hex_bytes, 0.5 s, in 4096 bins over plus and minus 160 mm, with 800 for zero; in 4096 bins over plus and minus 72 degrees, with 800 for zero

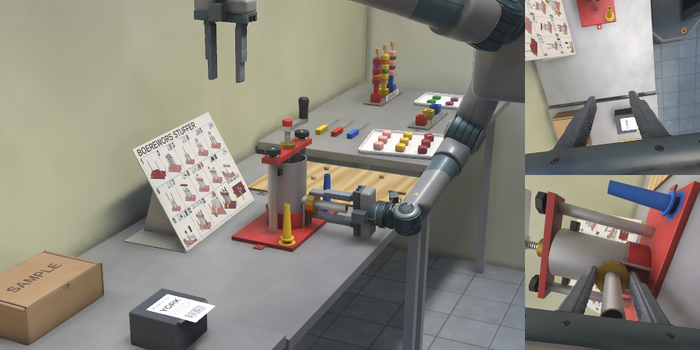R 137 813 2153, -89 0 46, 5 99 9, 55. L -80 391 1824, 0 100 0, 89 0 -46, 57. Camera 884, 0 32 95, 100 0 0

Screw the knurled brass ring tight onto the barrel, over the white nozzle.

7FF7FF8007FB7FF89EA6A7FF8008008008008008EA
